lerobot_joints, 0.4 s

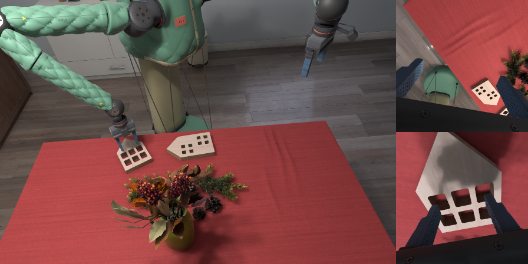R joints 36 114 -94 141 30 -37 79, 270 -579 68, 25 -8 -97, 30 95 0, 66. L joints 103 14 -88 76 101 -98 63, 855 -91 495, 0 0 -100, 0 -100 0, 110. Torso joints 722. Camera 1110 -956 1049, -48 49 -73, 75 66 -5
{"right_j1.pos": 36.0, "right_j2.pos": 113.8, "right_j3.pos": -93.8, "right_j4.pos": 140.7, "right_j5.pos": 30.4, "right_j6.pos": -36.5, "right_j7.pos": 78.6, "right_grip.pos": 60, "left_j1.pos": 102.9, "left_j2.pos": 13.9, "left_j3.pos": -87.8, "left_j4.pos": 76.0, "left_j5.pos": 100.8, "left_j6.pos": -97.9, "left_j7.pos": 63.1, "left_grip.pos": 100, "t1.pos": 722.0}

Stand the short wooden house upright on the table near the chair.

{"right_j1.pos": 36.5, "right_j2.pos": 109.2, "right_j3.pos": -96.1, "right_j4.pos": 137.5, "right_j5.pos": 26.8, "right_j6.pos": -37.1, "right_j7.pos": 81.6, "right_grip.pos": 60, "left_j1.pos": 102.9, "left_j2.pos": 14.1, "left_j3.pos": -87.8, "left_j4.pos": 76.2, "left_j5.pos": 100.8, "left_j6.pos": -97.9, "left_j7.pos": 63.1, "left_grip.pos": 100, "t1.pos": 722.1}
